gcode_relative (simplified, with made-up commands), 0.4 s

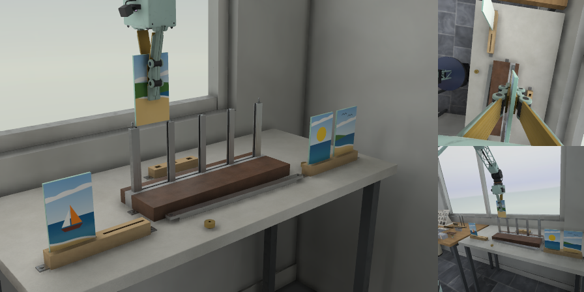R 888 173 299, 0 1 -100, 100 0 0, 5. Base. Camera -198 885 567, 72 -62 -31, -65 -76 1

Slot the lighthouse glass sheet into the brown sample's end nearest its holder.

G91 G1 X-0.1 Y0.3 Z-8.5 A0.0 B0.0 C0.0 S0.0
